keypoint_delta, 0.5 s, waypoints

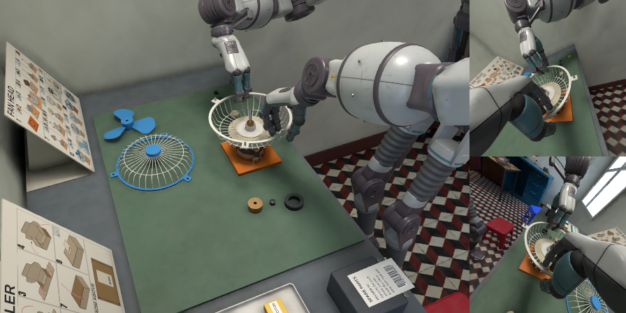R -5 682 1023, 0 100 0, 30 0 -95, 28, tips 21 35 153, 33 83 154, 9 83 154. L 114 681 833, -2 100 -1, 73 0 -69, 28, tips 21 -34 153, 33 -83 154, 9 -83 154. Base. Camera 844, -1 68 73, 100 2 0

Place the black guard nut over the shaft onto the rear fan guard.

R488470497502501507505501498t500500500i500499500m500500500 L503478489504500492495500508t500506500i500495500m500494500 B500500500
